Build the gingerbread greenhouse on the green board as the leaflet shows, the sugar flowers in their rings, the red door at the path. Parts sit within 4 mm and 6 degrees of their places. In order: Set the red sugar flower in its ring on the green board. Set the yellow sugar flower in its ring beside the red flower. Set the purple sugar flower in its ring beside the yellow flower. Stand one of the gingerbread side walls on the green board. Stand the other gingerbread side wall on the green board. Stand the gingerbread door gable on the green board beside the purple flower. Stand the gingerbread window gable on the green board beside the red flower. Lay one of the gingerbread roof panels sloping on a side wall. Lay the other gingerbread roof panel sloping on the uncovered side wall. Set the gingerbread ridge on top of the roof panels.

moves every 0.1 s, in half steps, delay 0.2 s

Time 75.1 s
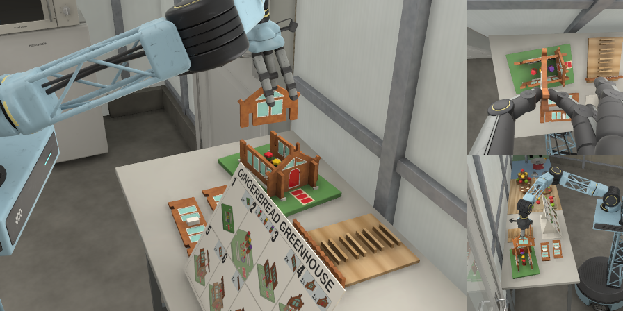C530 R520639585517599498531493405004t500484675i530600675m500511677r470595675e486565470

R489568551503484499500
R496554528
R499534511
R501514503
R501506498500500500500
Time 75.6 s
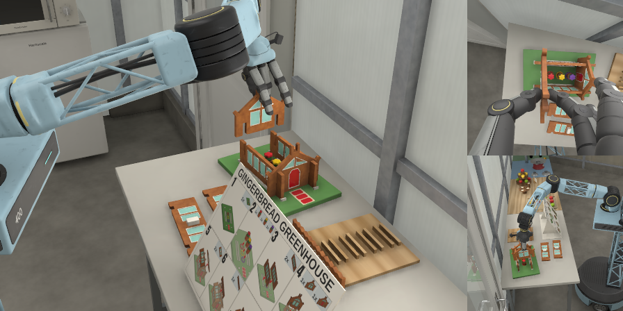C530 R515655600516599501547493412004t500484675i530600675m500511677r470595675e487576485

R501502498
hold
hold
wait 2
R501502498501502498500
R504508498
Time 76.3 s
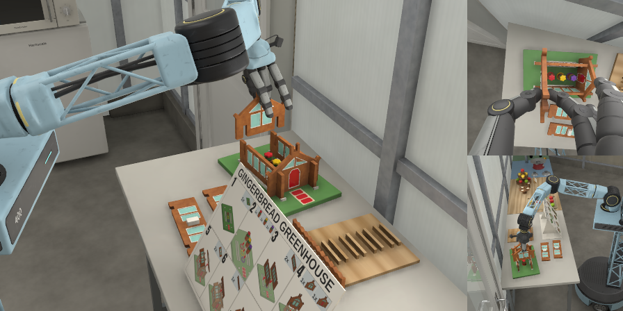C530 R516656601516599501547493412004t500484675i530600675m500511677r470595675e488577485

R505514498
R505522498501500498500
R503530499
R501538498
R500546500
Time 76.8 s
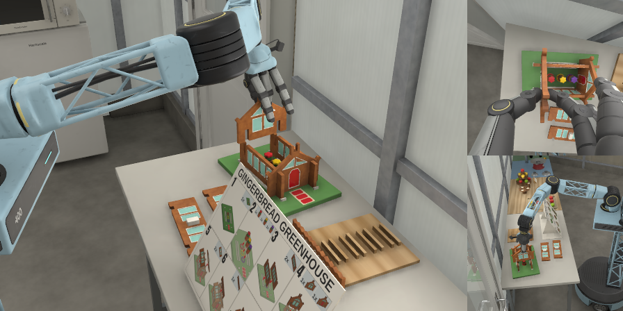C530 R517661600518598502547493412004t500484675i530600675m500511677r470595675e488578485

R500552500
R500552500
R498550499e505534503
R498544499
R500540500
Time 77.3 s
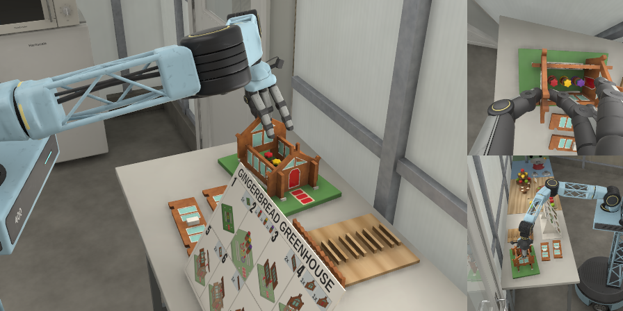C530 R517674600518598501546493412004t500484675i530600675m500511677r470595675e489584486

R500526500
R498514499
R498506499
hold
hold
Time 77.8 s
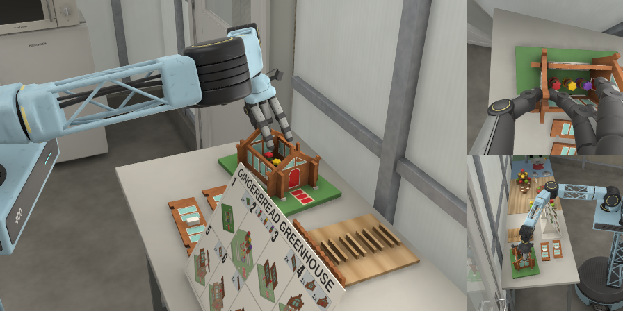C530 R517682600518598502547493412004t500484675i530600675m500511677r470595675e490590486

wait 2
Rt500513496i500501499m500480491r500501500
Rt500496504i500508495m500501502r500509496
Rt500461510i500517489m500540509r500519490
Rt500431503i500520486m500558506r500517490
Ri500518486m500561500r500518487
Rt500455492i500511491m500540495r500514489
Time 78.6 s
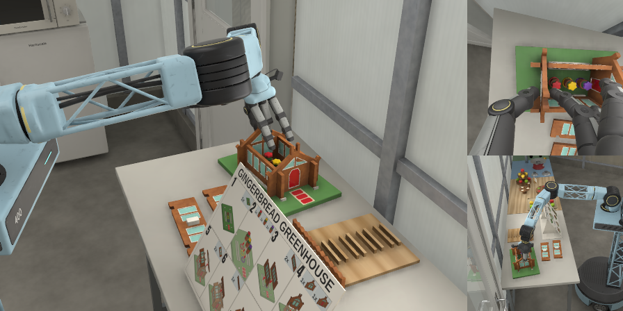C530 R517682600518598502547493412040t500467683i530611668m500530685r470608669e490590486

Rt500477492m500529492
Rt500488495m500517495
Rt500493497
hold
hold
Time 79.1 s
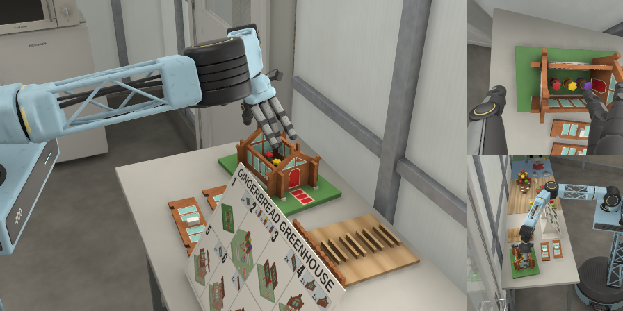C530 R517682600518598502547493412152t500410677i530625657m500589679r470625657e490590486

R500496500t500503500m500497500
R500492500t500507500m500493500
R500482500t500510500m500490500
R501474498t500510499m500490499
R501468498t500510499m500490499
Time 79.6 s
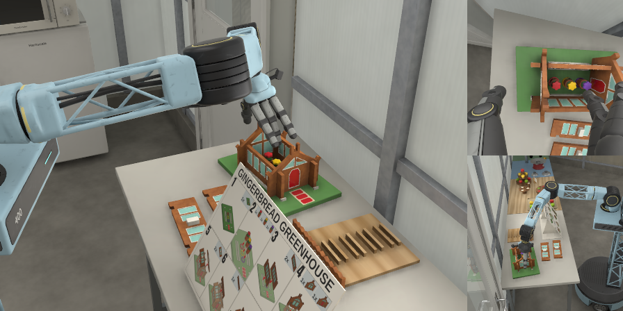C530 R517681600518598502547493412149t500413676i530625657m500585679r470625657e490589486

R500464500t500508499m500490499
R500464500t500507500m500490500
R499464497t500506500m500490500
R498468492t500507500m500489500
R493470484500502500500t500507500m500488500
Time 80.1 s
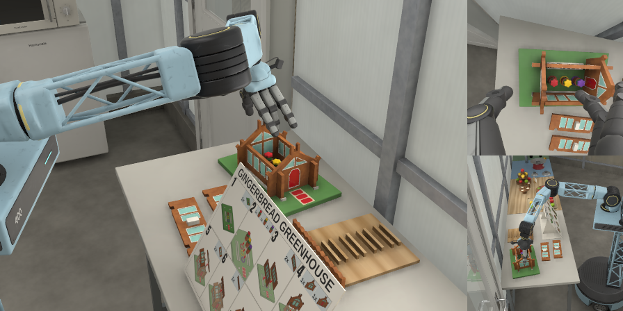C530 R517672600518598502547493412120t500426676i530625657m500569678r470625657e489585485

R488480472t500508500m500488500
R483490461501502498500t500508500m500488500e506490457
R481500452t500509500m500489498
R479508449501502498500t500509500m500489493
R477514448501502498500t500509500m500489488
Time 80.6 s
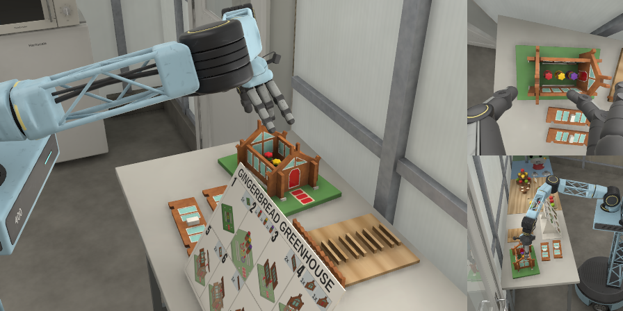C530 R514667593519598502545493411093t500435676i530625657m500551678r470625657e489580479

R477518448501504498500t500509500m500489485
R480520447501504498500t500509500m500496493
R479522449t500509497m500496494
R478522450501502498500t500510491m500497497e503506451
R478524450501504498500t500511486
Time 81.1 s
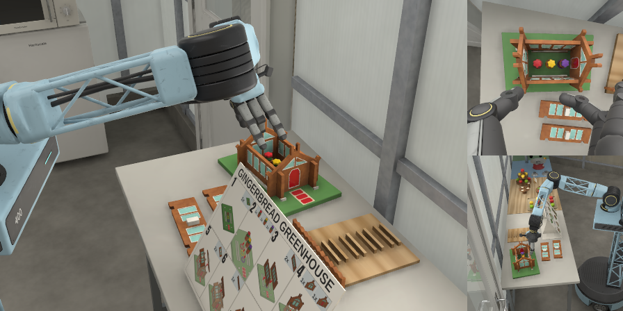C530 R508671579522598503543493410065t500448676i530625657m500536663r470625657e490577465

R479524449501504498500t500511485
R479524449501502498500t500508494i500499501m500497499r500499500
R478526450501502498500t500503503i500495504m500491497r500496503
R479528451501504498500t500497502i500499500m500501500r500501500
R480530454501504498500t500500496i500501499m500503501e499510461
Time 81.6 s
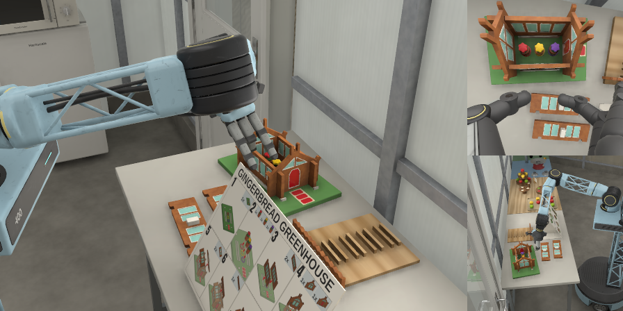C530 R503677567524597504541494409046t500463661i530625657m500532660r470624657e491578453

R480530454501502498500t500502496m500503501e499514461
R481532452501502498500t500502497m500502500
R480532454501502498500t500501498m500501500
R481534457501504498500
R482538460502504497500
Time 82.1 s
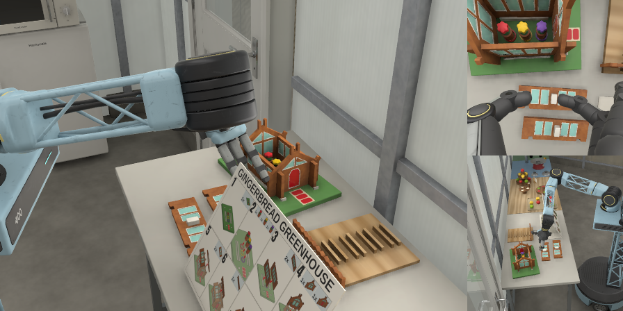C530 R497686553526596505538494408044t500465659i530625657m500532660r470624657e490580442

R485542462e499524469
R486544464501502498500e499526477
R488542472501502498500e501526482
R490536481e501524489
R494528487
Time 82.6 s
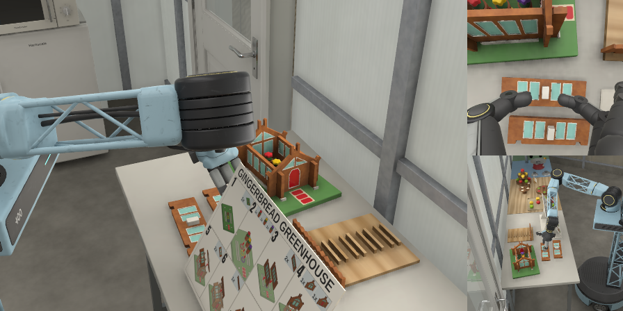C530 R493696544528596505535495407044t500465658i530625657m500532660r470624657e489584434

R497518494
hold
R500502500
hold
hold
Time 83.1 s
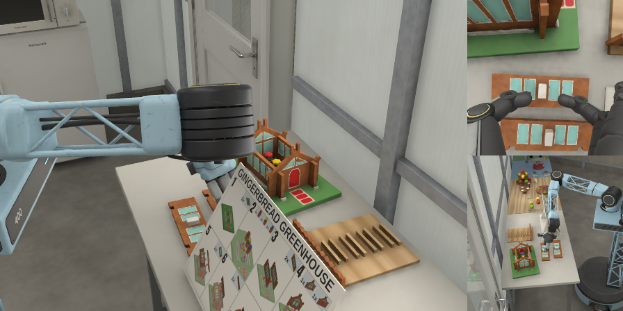C530 R492702541529596505535495406044t500465658i530625657m500532660r470624657e490589432

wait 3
R502506501t500505500m500497500
R501514503501502498500t500507500m500495500
R502522504
R502526504m500495500
R501526503t500503500m500496500
R500526500m500496500
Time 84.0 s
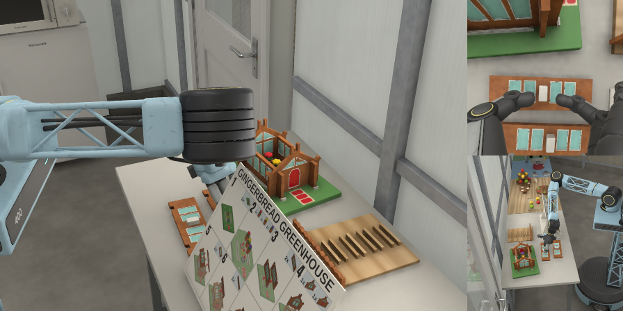C530 R492705541529595506534495406035t500470658i530625657m500529660r470624657e490590433

R500518500t500503500m500496500e502518501
R500512500t500503500m500496500e501516503
Rt500503500m500496500
Rt500504500m500496501
Rm500496501
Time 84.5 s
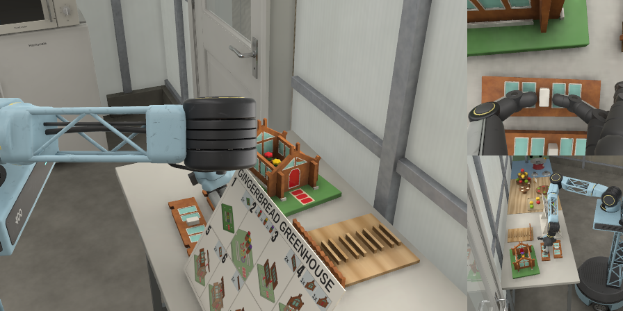C530 R492711542529595505534495406025t500474658i530625657m500522660r470624657e491595435

Rt500504500m500495500
Rt500504500m500495500
Rt500504500m500495500
Rt500501498m500497498
Rt500505496i500494505m500490494r500495504
Rt500509494i500493506m500484490r500493506
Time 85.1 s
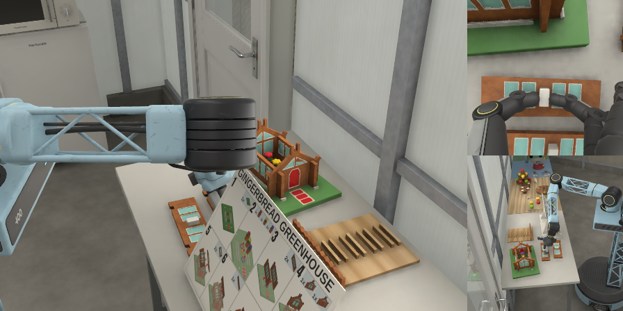C530 R492711542530595505534495406015t500479659i530625657m500516661r470624657e491595435

Rt500511494i500493506m500483490r500492506
Rt500510495i500506495r500505496
Rr500507495
Rr500507494
Rr500503497
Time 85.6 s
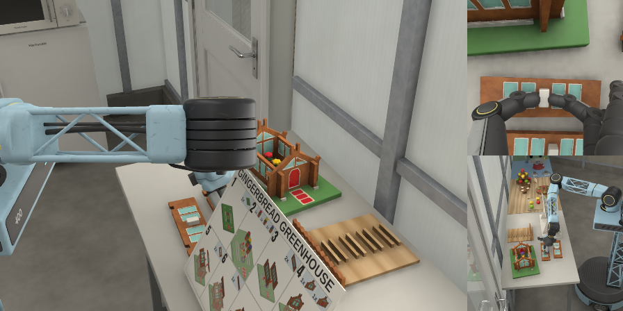C530 R492711542530595505534495406012t500479657i530622659m500515659r470622660e491595435

Rr500504496
Ri500501499r500504496
hold
hold
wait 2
R500492500
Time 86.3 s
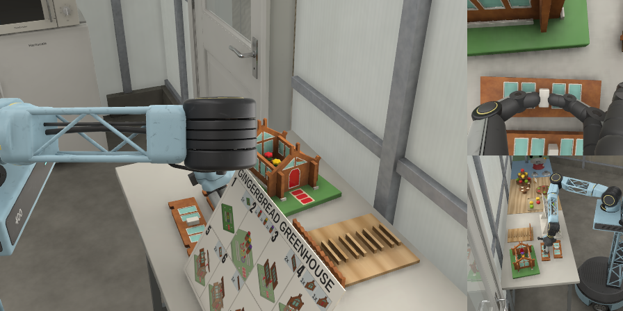C530 R492711542530595505534495406012t500479657i530627655m500515659r470624657e491595435

R502480501
R504458505501498494500
R508438514504496489500e496462495
R516420528509494480500e494458503
R527412541511494472500e495452513
R536414555513492466500e498462524
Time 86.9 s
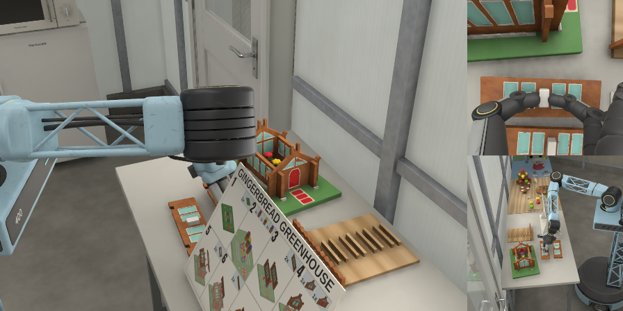C530 R493703543533594507535495407012t500479657i530627655m500515659r470624657e490589434

R542420568516492463500e500474532
R550432574516492463500e503488539
R553442576516490463500e505498540
R550456574516492468500e507508536
R541472565513494473500e508518539
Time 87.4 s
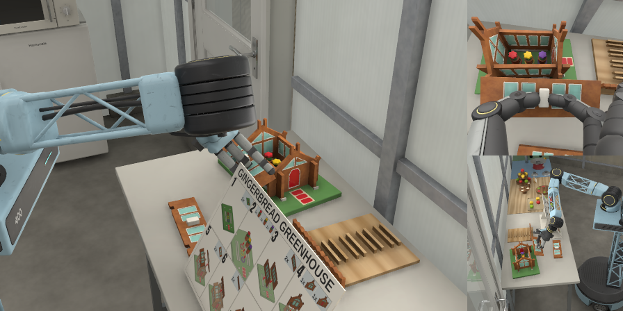C530 R504681559558578521540495409012t500479657i530627655m500515659r470624657e490581441

R529488546511496481500
R519498527507496488500
R510500510
R504500505
R499500502501500498500
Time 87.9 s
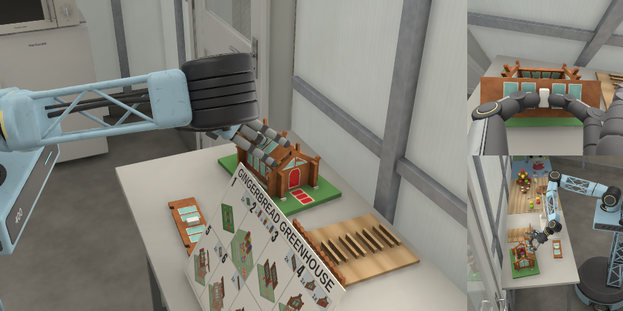C530 R514674574571562532544496410012t500480657i530627655m500515659r470624657e491583449

hold
hold
R501500498
hold
hold
hold
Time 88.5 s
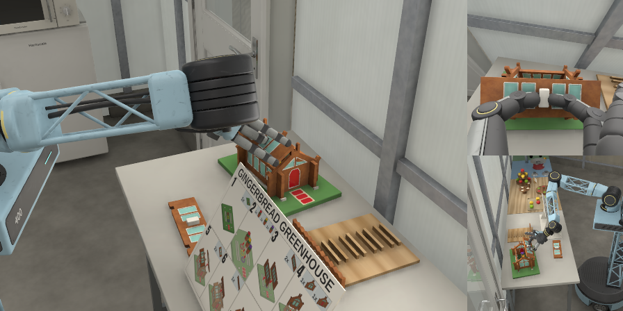C530 R515674574572561533544496411012t500480657i530627655m500515659r470624657e492584449

R500504500
R502510501
R501518503503500499500
R502522501
R500526500
R500526500
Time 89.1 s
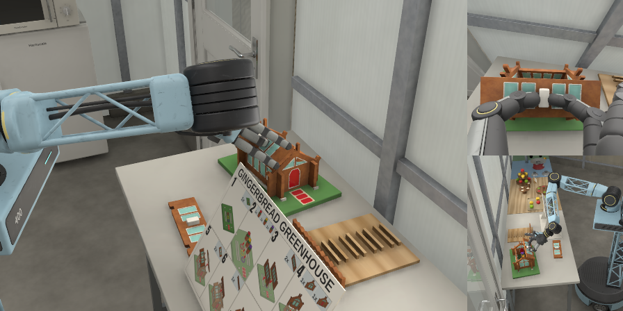C530 R515677575572561533544496410012t500480657i530627655m500515659r470624657e492586450

R498526499
R498522499
R500516500
R500508500
hold
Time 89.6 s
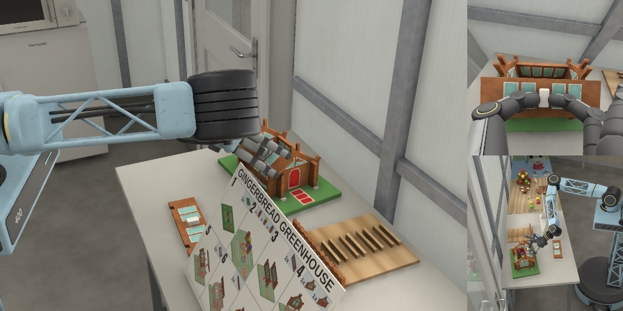C530 R515683575572560533544496410012t500480657i530627655m500515659r470624657e493591451

R498500499
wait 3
R500500500t500505498m500492496r500502498
R500502500t500500499m500499500r500501500
Rt500499500m500501500
R500500500
R500492500t500499500r500501500e499502497
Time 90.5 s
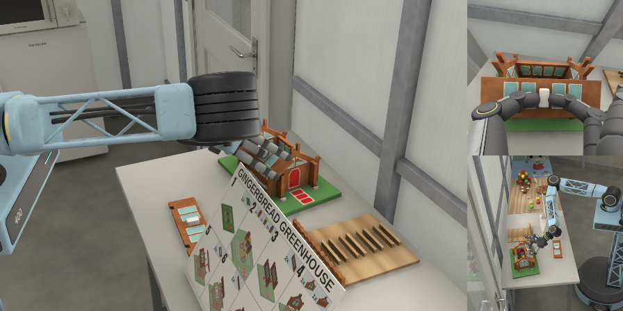C530 R515684575572560533544496410013t500479657i530627655m500515659r470624658e493592451

R498482499499502502500t500499500m500501500
R492472491497502505500t500495500m500505499
R481466480494502510500t500491500i500499501m500510500
R465472464490504522500t500489501i500498502m500512501
R454482451485506535500t500489502m500512501e489458466
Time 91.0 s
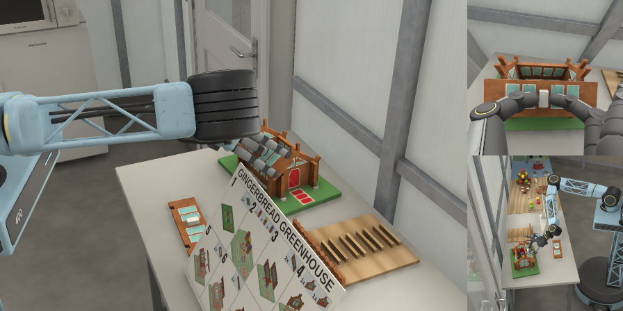C530 R514681574572562532544496410018t500477657i530627655m500518659r470624657e492589450

R447498444480506544500t500494502e492480457
R441514441476506551500t500497501e494488467
R440524440476508555500t500499500e495494472
R440526440475508557500t500500499e497500477
R441530439475508557500e500518479
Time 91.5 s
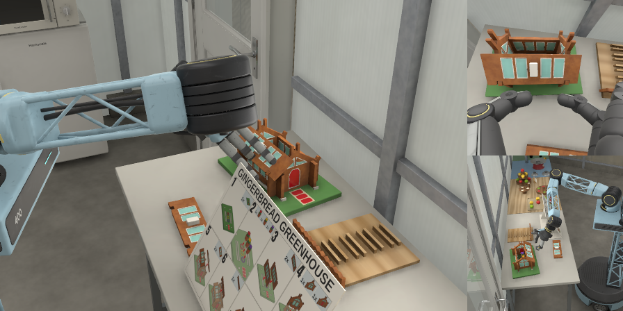C530 R503678563553582521541496409044t500465659i530625657m500532660r470624657e490581441

R441532439476508558500e503536479
R441536439476508558500
R442538440477508561500
R441542441477508561500
R445546443479508557500e504576489
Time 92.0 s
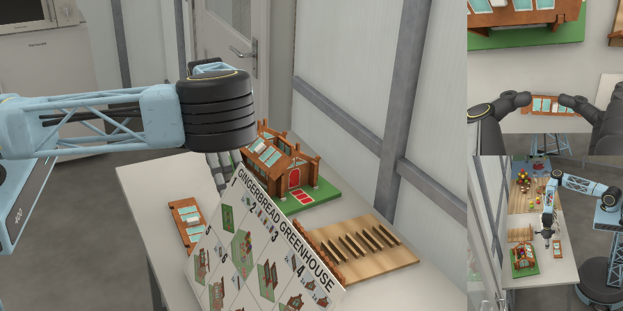C530 R486686546508600499536496407045t500465658i530625657m500533660r470624657e490587435

R450548446480506551500e502582488
R458546453484506544500
R469536469490504529500
R480526482494502515500
R492514491496500507500
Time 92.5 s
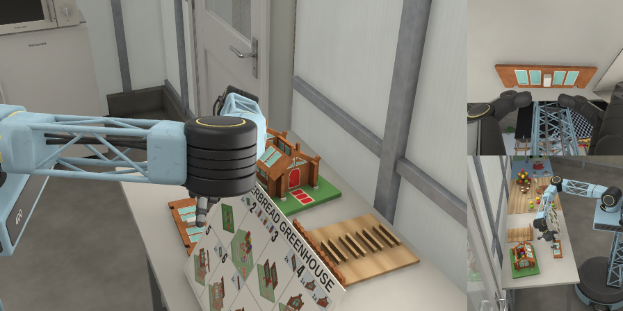C530 R471697530459590482532495405045t500465658i530625657m500533660r470624657e491605431

R496506495
hold
hold
hold
hold
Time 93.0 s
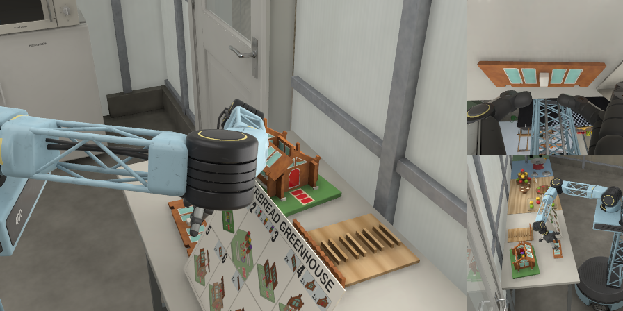C530 R467702527450584479531495405045t500465658i530625657m500533660r470624657e491609431

hold
R500508500t500505500m500497500
R500514500t500507500m500495500
R500522500m500495500
R501526498t500505500m500495500
R500528500m500495500
R502524501t500503500m500495500
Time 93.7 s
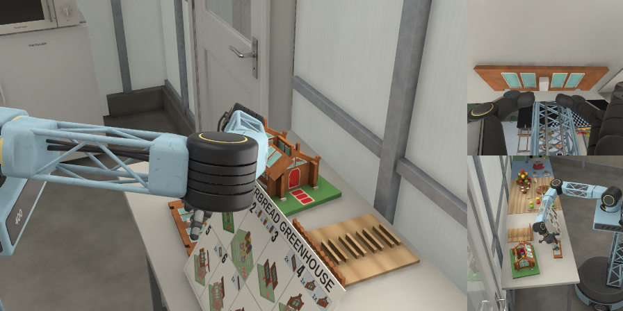C530 R467706527450584479531495405035t500471658i530625657m500528660r470624657e491610431

R500518500m500495500
R500512500t500503500m500495500
Rt500503500m500495500
R500502500499500502500t500504500m500495500
R498502499t500504500m500495500
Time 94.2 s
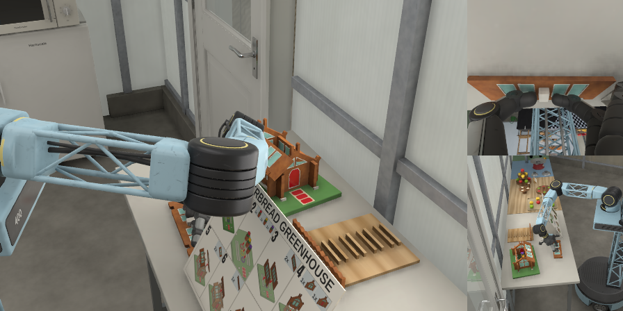C530 R467710527450584479531495405024t500474658i530625657m500521660r470624657e491613432

Rt500504500m500495500
Rt500504500m500495500
Rt500501499m500497499
Rt500505496i500496503m500490494r500495504
Rt500509494i500493506m500484490r500493506
Rt500507496i500492506m500487493r500492506
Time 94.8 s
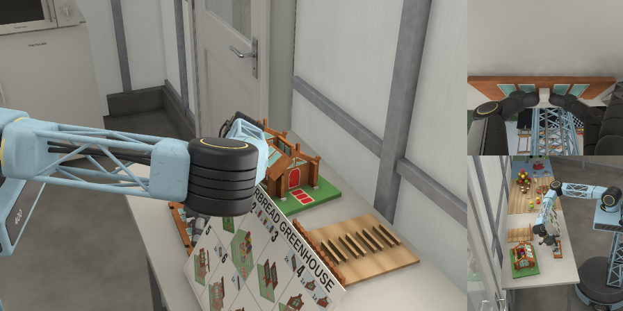C530 R467710527449584479531495405015t500478658i530625657m500516661r470624657e491614433

Rt500505497i500492506m500490495r500492506
Ri500505495r500508494
Rt500506497i500507494r500508494
Ri500507494r500509492
Ri500503497r500504496
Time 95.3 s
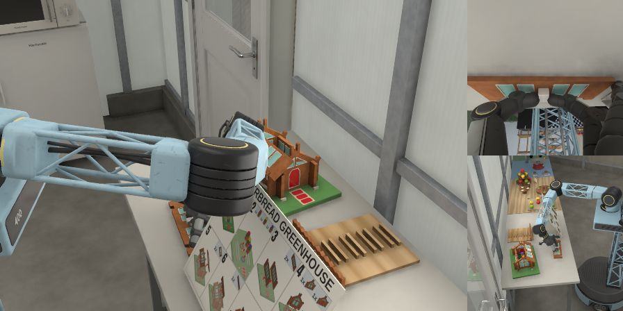C530 R467711527449584479531495405013t500478657i530622659m500514659r470621660e491614433

Ri500499500
Ri500499501r500504496
Rr500504496
hold
hold
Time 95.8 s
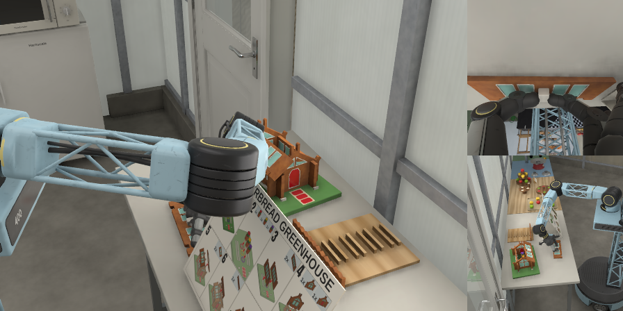C530 R467711527449584479531495405013t500478657i530627655m500514659r470624658e491614433

hold
R500492500
R502480501500502500500
R505458503499508497500
R509438505500516496500e496468482
R516426512501528494500
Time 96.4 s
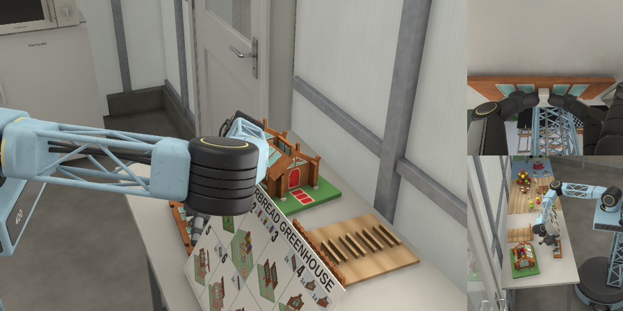C530 R467709527449583479531495405013t500478657i530626655m500514659r470624658e491613432

R526424519502540492500
R532428525500548491500
R535434527500554491500
R540442532500556488500e487454470
R543444534498558487500e488452477
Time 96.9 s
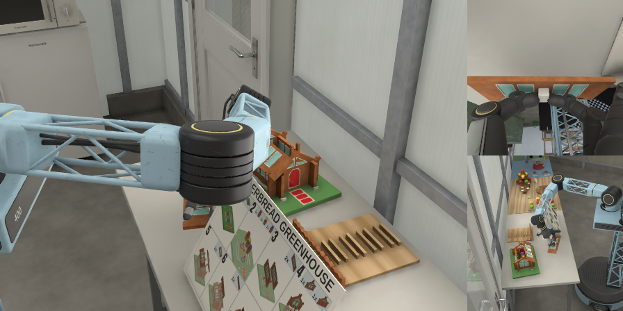C530 R472691531451587494501494400013t500478657i530626655m500514659r470624657e489601425

R544448536497558489500e491452488
R547450538497556489500
R547456538494556490500
R548458541494556490500
R549458544494558490500
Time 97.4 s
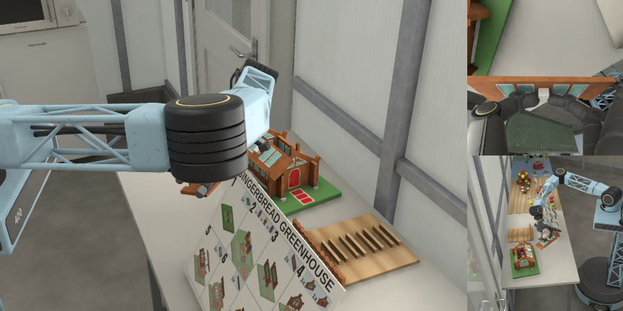C530 R484676541463592515450494414013t500478657i530626655m500514659r470624657e486587420

R550460545492558491500
R552462546491556492500
R553466548490556494500
R553470548490558494500e495448562
R553470548490556494500
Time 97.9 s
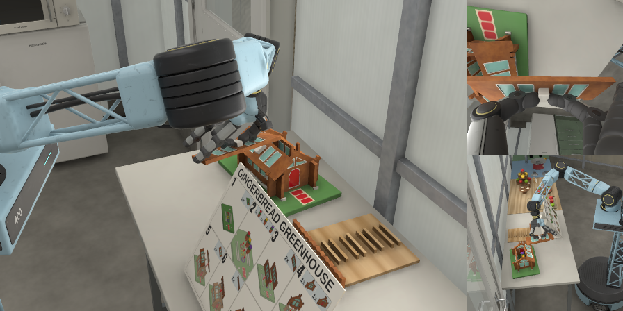C530 R498665553481596522412494452013t500478657i530626655m500514659r470624657e485569429

R555474549489556496500
R556476550488556498500
R558482551487558499500
R558486551488558500500
R558492551488556500500
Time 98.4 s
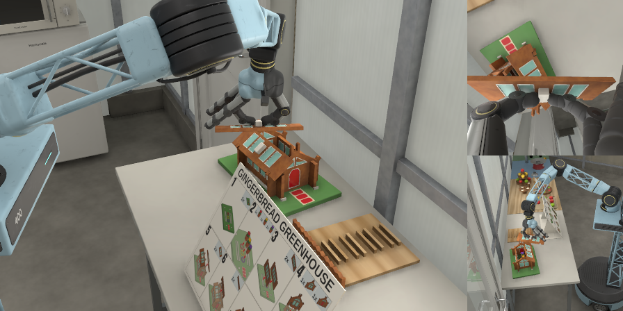C530 R513658567495598518400494504013t500478657i530626655m500514659r470624657e483557448

R558500551490556501500
R556510550489556503500
R555522549488556505500
R550536545490556506500
R543550538493554505500
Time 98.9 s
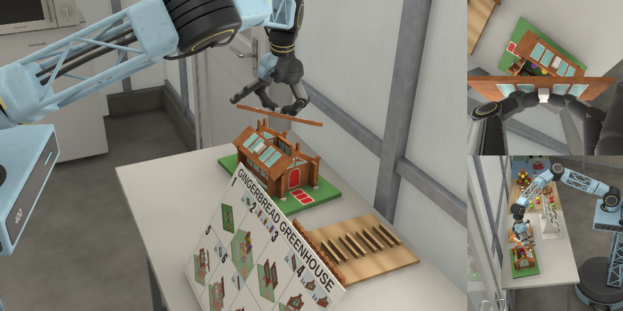C530 R529658580499600508417494555013t500478657i530626655m500514659r470624657e483557473

R532558525495546504500
R521560516495534504500
R513548510496522502500
R506530506
R503514499500504500500
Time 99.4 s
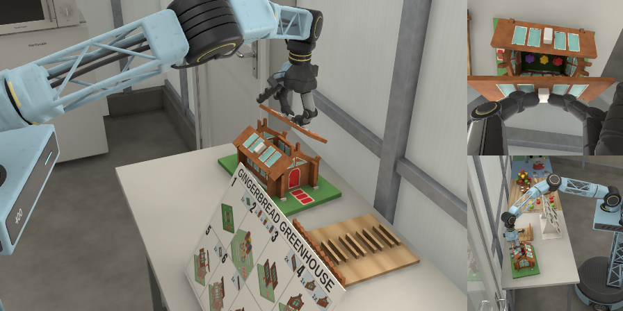C530 R539670589495600502450495586013t500478657i530626655m500514659r470624657e484571492

R499506497
hold
hold
hold
hold
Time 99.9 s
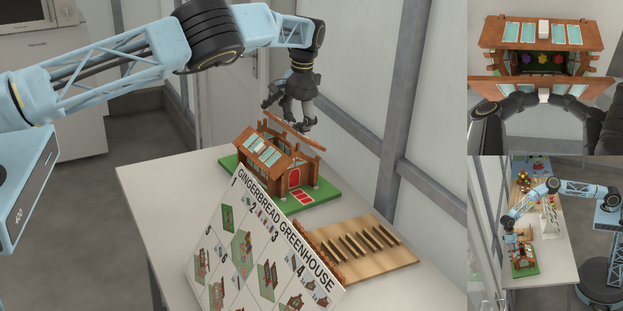C530 R540675590494600502455496589013t500478657i530626655m500514659r470624657e484574495

R500500500
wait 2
R501504498
R501508498499500502500
R501516498500500504500
R503522499
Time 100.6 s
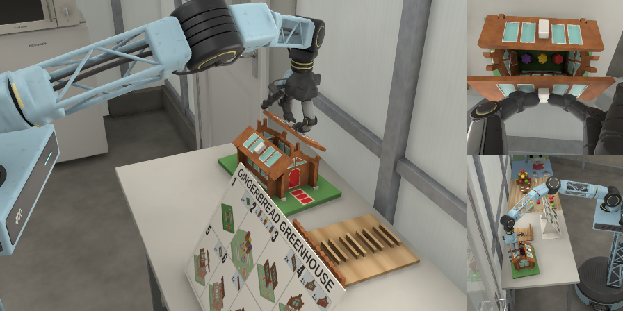C530 R540675590494600502455496589013t500478657i530626655m500514659r470624657e484575495

R503524499
R500526500
R497524501
R498522499
R500514500
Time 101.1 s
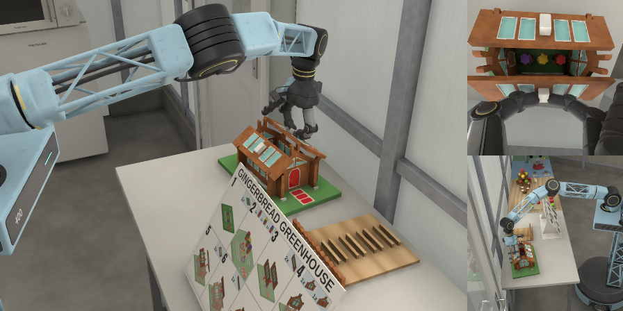C530 R541682590492600502455495589013t500478657i530626655m500514659r470624657e485579496

R500508500
hold
hold
hold
hold
